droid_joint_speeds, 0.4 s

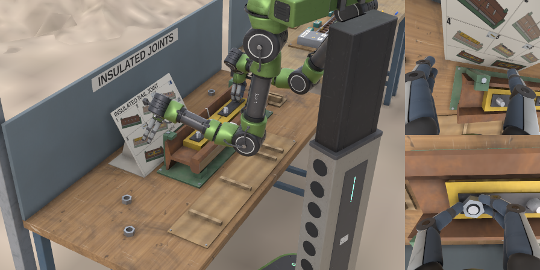R joints -12 22 73 -39 -85 -102, 616 -175 133, 0 0 -100, -42 91 0, 29, tips 0 -24 143, 12 19 145, -12 25 146. L joints 30 0 107 54 -84 85, 541 342 210, 47 -1 -88, 41 -88 23, 126, tips 0 75 145, 12 -74 146, -12 -73 147. Torso joints 768. Base. Camera -1096 1421 1415, 66 -53 -54, -63 -78 0

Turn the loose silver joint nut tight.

[0.01, 0.17, -0.28, 0.02, -0.39, 0.63, 1.00, 0.000, 0.000, 0.000, 0.000, 0.006, 0.006, 0.000, 0.003, 0.001, -0.01, 0.01, -0.02, 0.00, 0.01, 0.00, 0.00, 0.000, 0.000, 0.000, 0.000, 0.000, 0.000, 0.000, 0.000, 0.000, 0.000, -0.001, 0.000, -0.001]
